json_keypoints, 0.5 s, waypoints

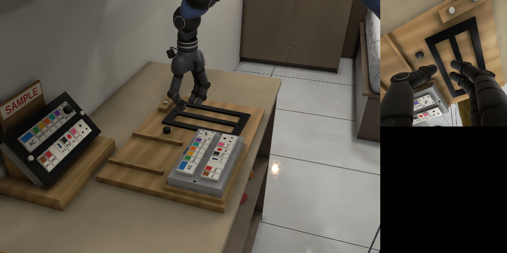R 792 -173 108, 0 -1 -100, -62 -79 1, 29, tips 0 -27 177, 15 25 178, -15 25 178. Base. Camera 587 877 697, 16 -83 -54, -98 -18 -1
{"arm": {"points": [792.4, -171.0, 227.6, 807.0, -153.5, 107.3, 776.7, -192.1, 108.0], "thumb": [0.0, -26.8, 176.7], "index": [15.2, 24.7, 177.9], "middle": [-15.2, 24.9, 178.2]}, "base": [0.0, 0.0, 0.000]}

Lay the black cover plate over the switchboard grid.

{"arm": {"points": [739.3, -212.9, 223.6, 743.9, -190.9, 103.2, 733.5, -239.4, 104.1], "thumb": [0.0, -26.6, 176.7], "index": [15.2, 24.9, 177.8], "middle": [-15.2, 25.1, 177.5]}, "base": [-0.1, 0.3, 0.000]}
